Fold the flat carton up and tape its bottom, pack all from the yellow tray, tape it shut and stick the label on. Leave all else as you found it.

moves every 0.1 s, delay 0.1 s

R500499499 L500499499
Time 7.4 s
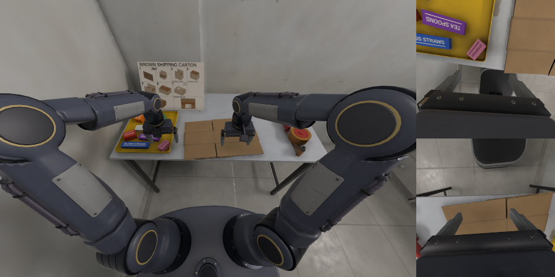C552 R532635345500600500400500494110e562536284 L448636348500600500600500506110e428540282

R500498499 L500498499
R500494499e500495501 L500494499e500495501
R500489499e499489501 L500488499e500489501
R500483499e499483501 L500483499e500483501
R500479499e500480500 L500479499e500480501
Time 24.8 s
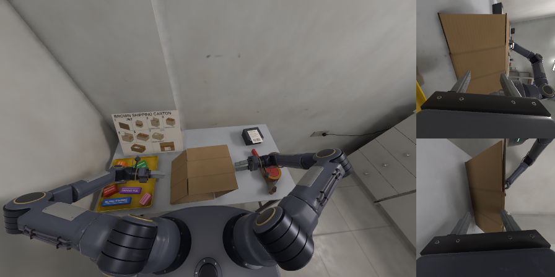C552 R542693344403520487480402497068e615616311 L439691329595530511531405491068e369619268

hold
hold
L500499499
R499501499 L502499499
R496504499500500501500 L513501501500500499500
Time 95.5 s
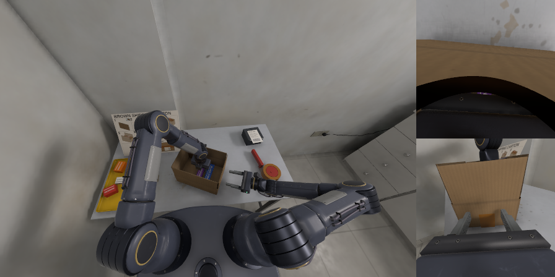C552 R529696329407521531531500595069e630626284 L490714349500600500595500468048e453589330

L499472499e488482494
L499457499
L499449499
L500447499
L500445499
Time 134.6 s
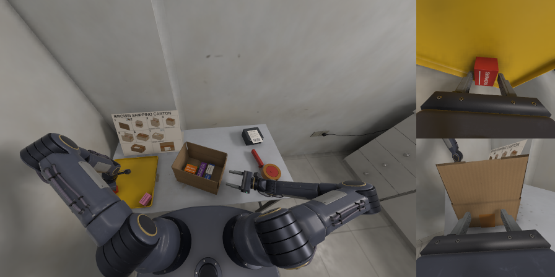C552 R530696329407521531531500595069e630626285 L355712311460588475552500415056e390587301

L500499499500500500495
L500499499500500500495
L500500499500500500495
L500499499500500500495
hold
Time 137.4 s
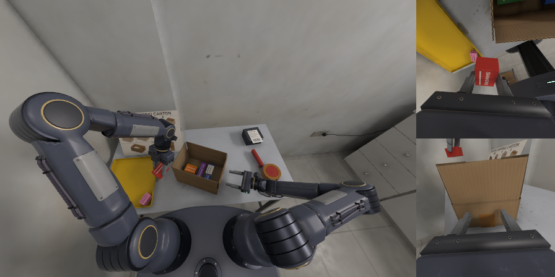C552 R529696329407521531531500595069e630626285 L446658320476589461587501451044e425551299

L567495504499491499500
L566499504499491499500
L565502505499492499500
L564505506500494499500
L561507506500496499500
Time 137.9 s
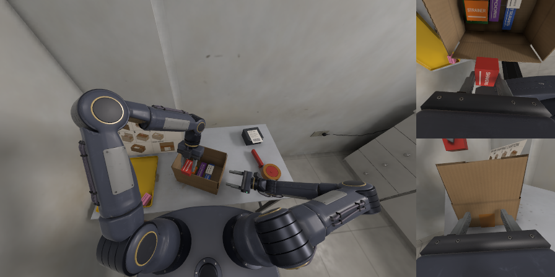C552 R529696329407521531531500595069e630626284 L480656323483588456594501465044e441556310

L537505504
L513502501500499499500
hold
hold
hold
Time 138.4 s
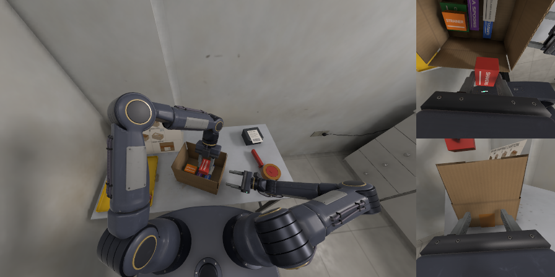C552 R529696329407521531531500595069e629626284 L497658325485588455595500468044e452562315

hold
hold
L498499499
hold
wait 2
L499522499
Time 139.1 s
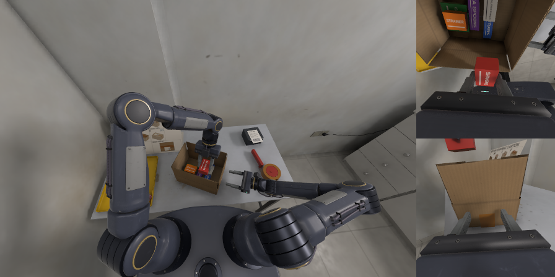C552 R529696329407521531531500595069e630626284 L497658325485588455595500468044e452562315

L500544499500499500500
L500554498e511532521
L500552499e510532519
L499552499e511533518
L499551499e512534516
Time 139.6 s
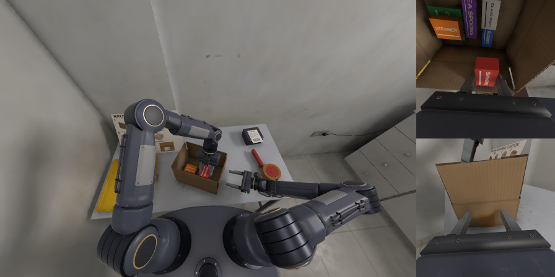C552 R529696329407521531531500595069e630626284 L497679325486588455595500469044e456573323

L499546499e510532513
L499538500e508528510
L499530499e507522507
L499522499501500500512e505517505
L499512499
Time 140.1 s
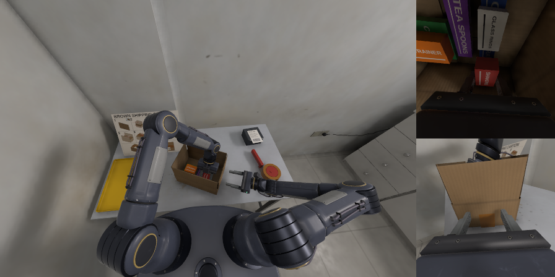C552 R529696329407521531531500595069e630626284 L497700325486588455595500469044e461589329

hold
hold
hold
L500500499
hold
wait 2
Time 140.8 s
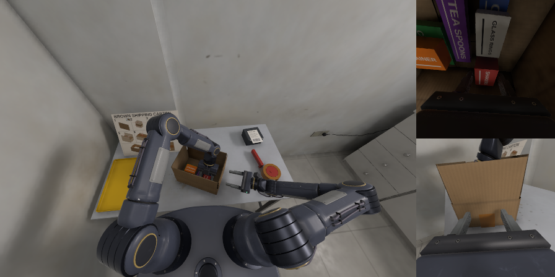C552 R529696329407521531531500595069e630626284 L497705325485588455595500469056e462592330

L499485499
L499469499
L499455499
L499446499
L499442499
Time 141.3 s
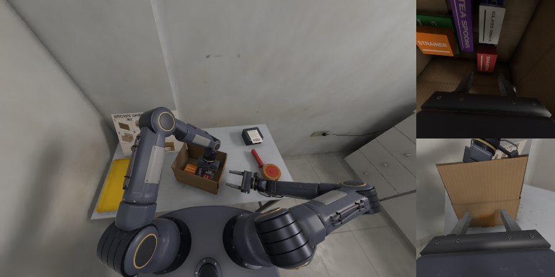C552 R529696329407521531531500595069e630626284 L497694325486589456595500469056e460583327

L498443498
L489449494500500500500
L477458490502501499497
L460473485505502498500e463469475
L446488482508503497500
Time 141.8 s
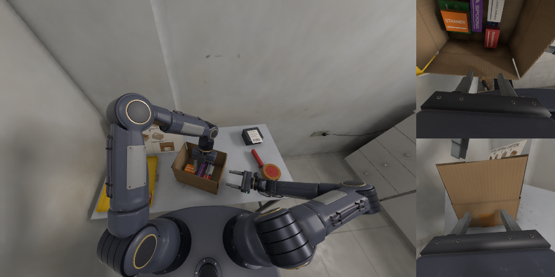C552 R529696329407521531531500595069e629626284 L492667323486589457595500469056e450563316

L439497483509503497500
L437501486510504496495
L436507489511504496500
L438513492511503496496
L439519492511503496500
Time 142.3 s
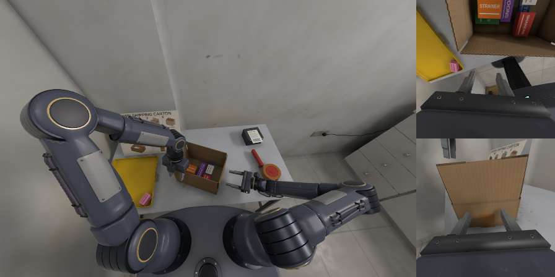C552 R530696329407521531531500595069e630626285 L459666315491597476593500462044e429549298

L442524491510503497500
L444529488509503497500
L448532486508502497500
L449536483508502497500
L453536482507502497497e478518508
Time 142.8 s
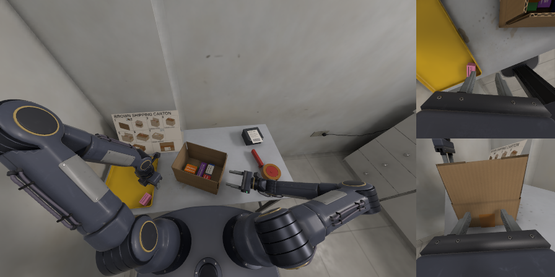C552 R530696329407521531531500595069e630626285 L429681309496600493591500458044e415549289

L465528485505502498500
L477521489502501499500
L484516493501500500500
L484517492501500500500e509513523
L486514492e522512530
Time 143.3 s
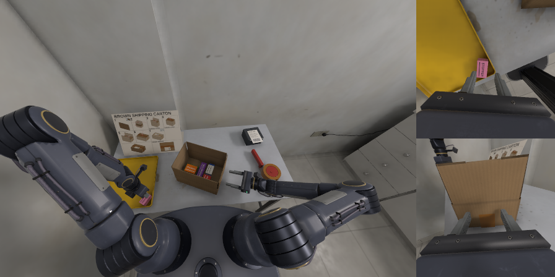C552 R530696329407521531531500595069e630626285 L415695303500600499590500456041e408558295

L492507496e519507522
L496501500501500500500e509502509
hold
hold
hold
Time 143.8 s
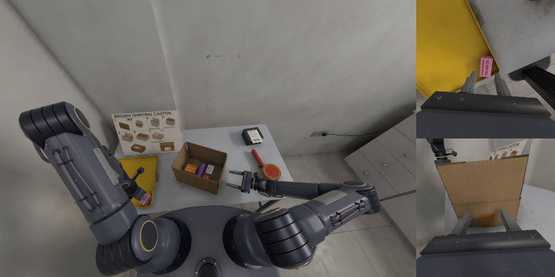C552 R530696329407521531531500595069e630626285 L411697301500600500590500456041e414561303

hold
hold
L501500499
hold
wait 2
L501517498
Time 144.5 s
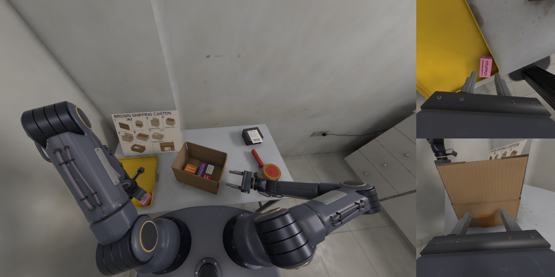C552 R530696329407521531531500595069e630626285 L412697301500600500590500456041e415561304

L500533498
L498537502
L498531500
L499520498
hold
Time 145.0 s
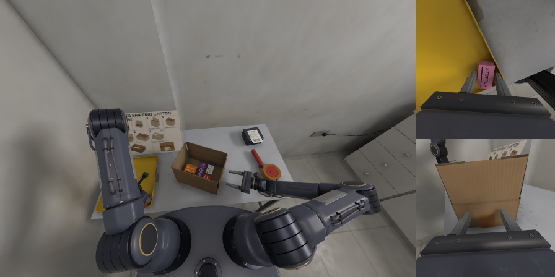C552 R530696329407521531531500595069e630626284 L412713301500600500590500456041e425579322

hold
L500499500500501500495
hold
L500500499500500500500
hold
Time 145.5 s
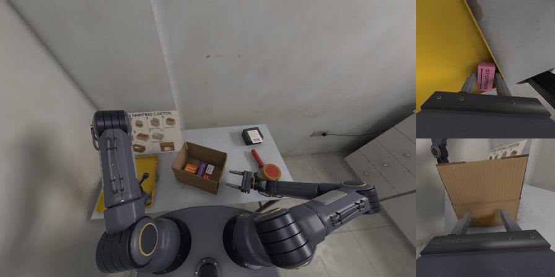C552 R530696329407521531531500595069e630626285 L412714301500600500590500456040e426582323

L500500499500500500495
hold
L500499499500500500495
hold
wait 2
L500478500e496473485
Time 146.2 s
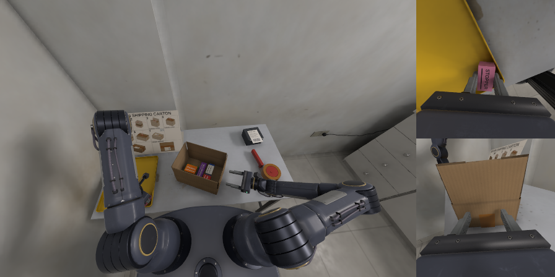C552 R530696329407521531531500595069e630626285 L412714301500600500590500456033e426582324

L501457502
L506450514502500503500
L511455528504499506500
L519459538505499507500e499458458
L524461540506499507500e506468466
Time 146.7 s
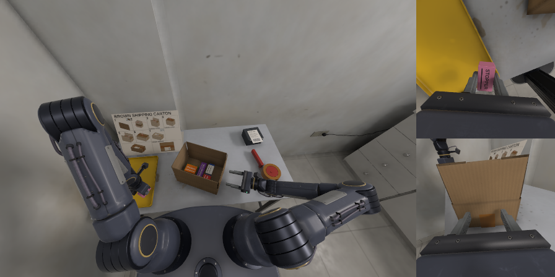C552 R530696329407521531531500595069e630626285 L415693310494600504590507457033e423559307

L528464539506499507500e514476476
L531464539506498506500e516481481
L533465539505497504500
L533466539503497502500
L534469536500498499500
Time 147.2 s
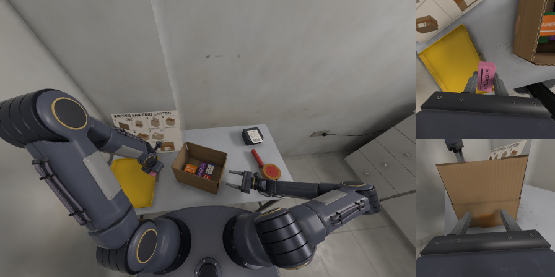C552 R529696329407521531531500595069e630626285 L431674331483598512590520461033e429546293

L536470535498497496500
L541473532496497494500
L548477528495496493500
L554483522496496494500
L556490515498497495500
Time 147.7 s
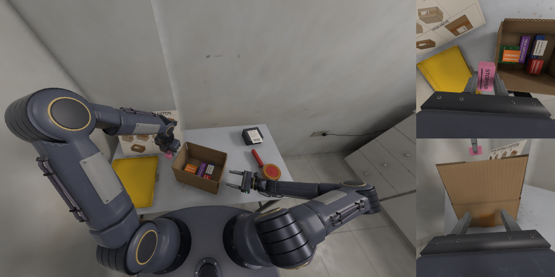C552 R530696329407521531531500595069e630626285 L453660348491599506593511466033e431546295

L560495509499497496500
L560500503499498496500
L560504496498499496500
L555506491497500495500
L534504492
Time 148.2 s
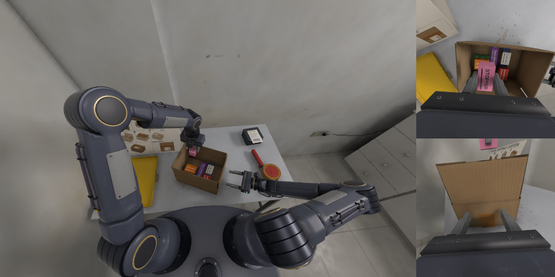C552 R529696329407521531531500595069e630626284 L484659351497600501595503469033e444550304

L512501496499500498500
hold
hold
hold
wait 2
L498499499
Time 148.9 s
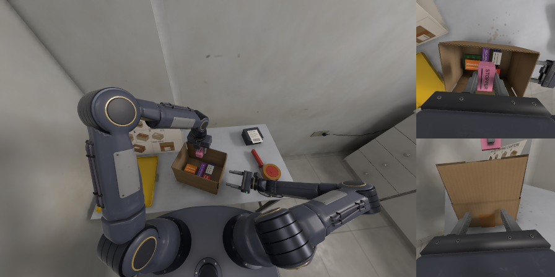C552 R529696329407521531531500595069e630626284 L490660350500600500595500469033e448552306

hold
L498499499
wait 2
L499521500
L500544500
L500554500
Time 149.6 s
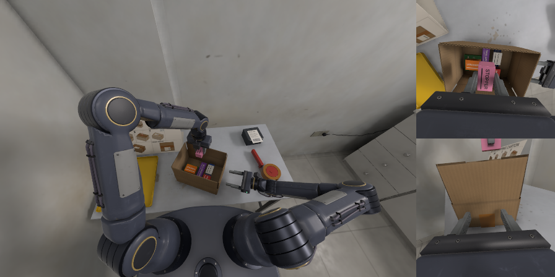C552 R529696329407521531531500595069e630626285 L490663350500600500595500469033e449553308

L500553499
L499553499
L499551499
L499546499e512532519
L499539499e509529516
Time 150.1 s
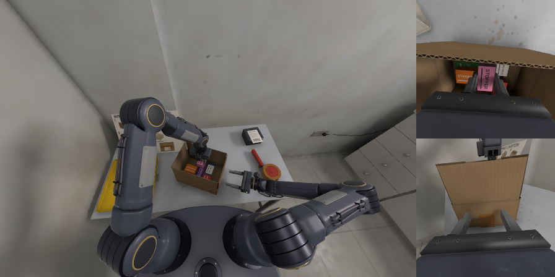C552 R529696329407521531531500595069e630626284 L490692350500600500595500469033e458569320

L499530499
L499523499501501500513
L499512500
L500503499500500500500
hold
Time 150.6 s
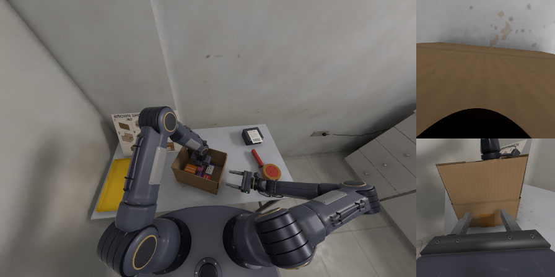C552 R529696329407521531531500595069e630626284 L490707350500600500595500468033e462580326

hold
L499499499
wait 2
R503485493497500490470 L499485499
R506471487494500480460 L499470499
R507462486492500475460 L499457499
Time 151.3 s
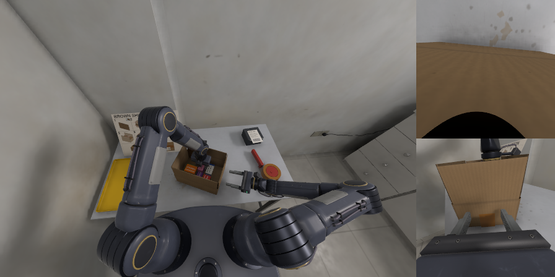C553 R530694328408526530532500595069e630621284 L490705350500600500595500469046e461578325

R507461490492500475460 L499451499
R505460492492500477460 L500446500
R503462493493500482461 L498445499
R501476495496500490500 L496446498
R501491498 L490449497499500501537
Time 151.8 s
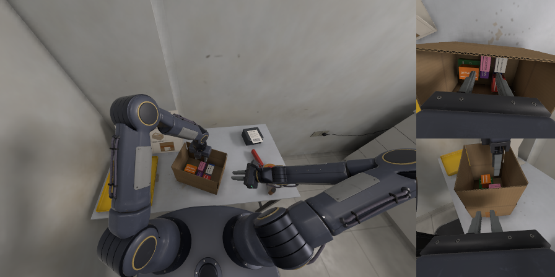C552 R533674323428565524532500595012e619575286 L490679350500600500595500469046e453561315

L472463493500500501500
L451480490501500500540
L438492489500500500540
R498499499 L443499491499500499540
L465501495499500500540
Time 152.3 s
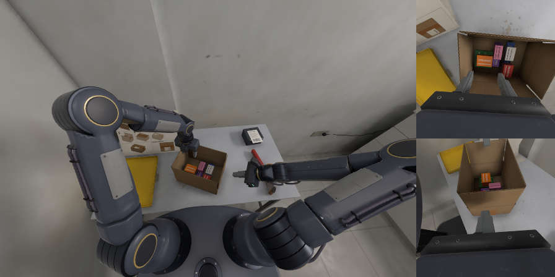C552 R534672323429567523531500595000e615570286 L472663347500600501595501469063e438549302

L488501498500500500532
L499500499
hold
hold
hold
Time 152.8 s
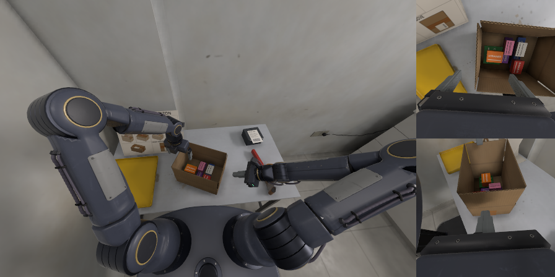C552 R534672323429567523531500595000e616570286 L463663345500600500595500469110e433549299

hold
hold
L500500500
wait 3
R488505503 L504516497
R476511506 L508531495
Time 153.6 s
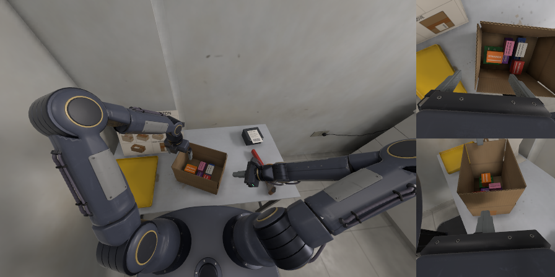C552 R534672323430567523532500595000e616570286 L464664346500600500595500469110e434549300

R470512508 L512533494e512516522
R471509508 L515524494
R471507508 L518514492
R472507508 L520507491
R473510508 L520504491
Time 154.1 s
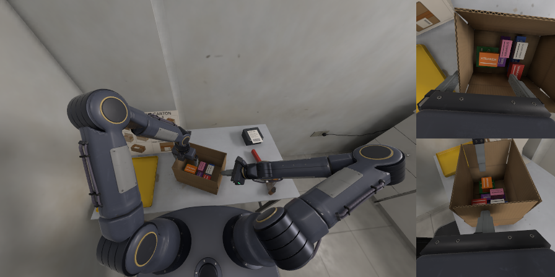C552 R518678328429567523531500595000e621590297 L471677343500600500595500469110e440555308

R476515508 L519505492
R481520505 L521509491
R490523502 L524513490
R498522499 L524517491
R502519499 L522522492
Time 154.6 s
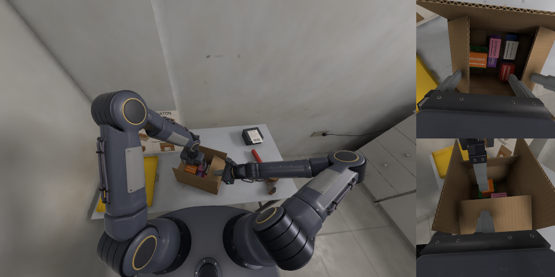C552 R509686331429566524531500595000e620611305 L482682339499600500595501469110e450557311

R503513499 L515526494
R505505498500500500500 L510527495
R519492495502500504500 L505517497
R533480492503500509510 L502507498
R537475498504500512508
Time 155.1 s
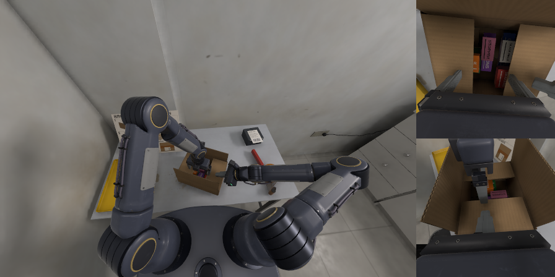C552 R515688329426563525532500595000e622614301 L488693337499600500595501469109e461564316

R532476510505500512523
R525481527505500512500
R519486540504500513534
R516488546504500513500
R515488545504500512500
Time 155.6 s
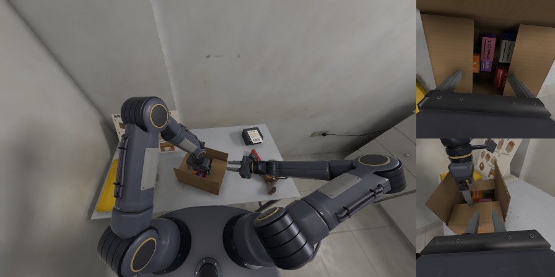C552 R528678339415545528532500595029e625597293 L488693337500600500595501469110e460564317

R509492527503500507500
hold
hold
R499499499
hold
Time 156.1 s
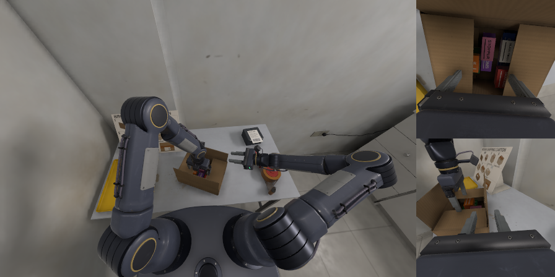C552 R532675352411534530532500595040e623598297 L488693337500600500595500469110e460564316

hold
hold
hold
R499499500
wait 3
R490499504500500500485
R482499509500500500472
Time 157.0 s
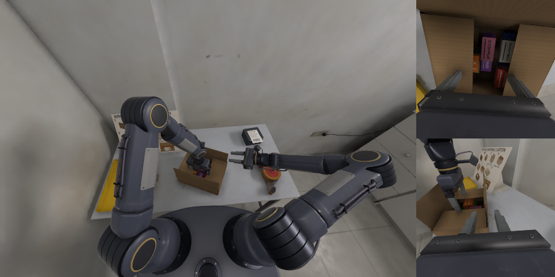C552 R532675352411534530532500595040e623598297 L488693337500600500595500469110e460564316

R477500510
R477499508500500500462 L500501499
R485499504
hold
hold
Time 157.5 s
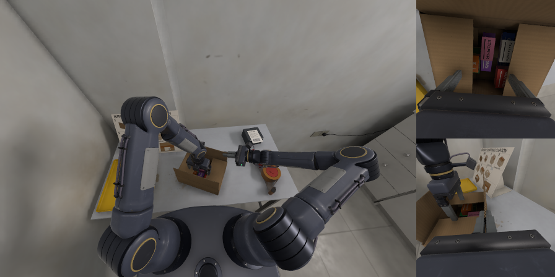C552 R523675356411534529531500595003e620602303 L488693337500600500595500469110e460564316

R498500499501500499500
R497500495507500497500
R495501491514501495500
R495502489518500494500
R495502489518500494500
R494503489518500494500
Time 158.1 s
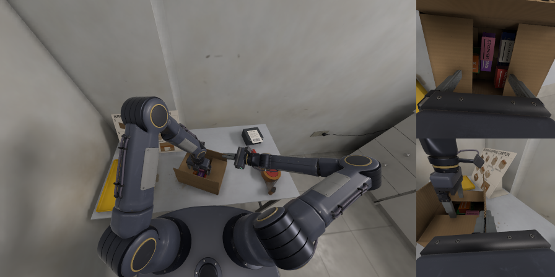C552 R521675354413534535531483593003e624609297 L488693337500600500595501469110e460564317

R494504489518500494500
R494505490518500494500
R494505490518500494500
R494506490518500494500
R494507491518500494500
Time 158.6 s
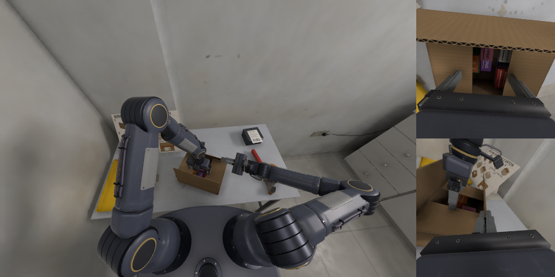C552 R520677349416531545528454584003e629629283 L488693337500600500595500469110e460564317

R495507491518500494500
R495508492518500494500
R495508493518500494500
R495508493517500494500 L500497499
R495505496512500496500 L500477499
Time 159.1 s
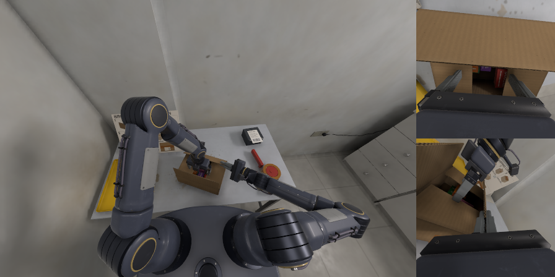C552 R519681344419523554521425562003e628648269 L488693338500600500595500469110e460564317

R496502498 L499455499
L498443500
L499446498500498500500
L500458494503486501500
L501474489506473503495
